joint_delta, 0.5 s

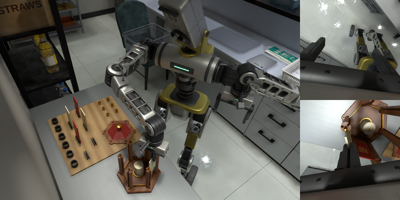R joints 97 0 -101 68 -80 82 65, 475 52 210, 0 0 -100, 4 -100 0, 3. L joints 109 81 -69 143 125 -110 69, 220 271 354, 0 0 -100, 0 -100 0, 110. Torso joints 470. Base. Camera 925 259 1010, -65 -33 -69, -48 88 3

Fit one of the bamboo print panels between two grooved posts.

R451491471488468456499515 L499500499499499500499500 B500500500
